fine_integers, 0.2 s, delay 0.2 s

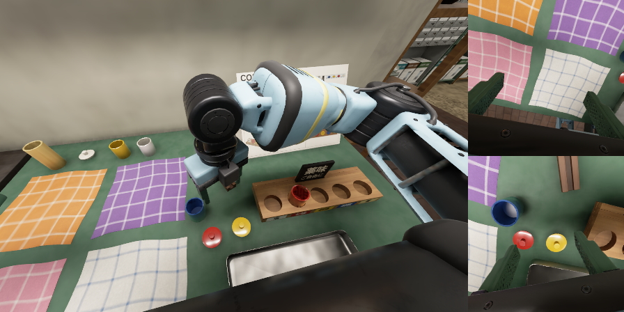R 396 -27 143, 1 -1 -100, 42 -91 1, 76. L 359 331 280, -1 0 -100, 0 -100 0, 110. Base. Head -12 48. Camera 206 -16 465, 65 -14 -74, -21 -98 0
39642,-2673,14261,30597,6793,85,7552,35891,33060,27980,-31380,-14,121,11000,0,0,0,-2089,8399

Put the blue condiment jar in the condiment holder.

40150,4256,12727,30305,8231,111,7554,35890,33050,27993,-31389,-16,113,11000,-5,6,-1,-2088,8407
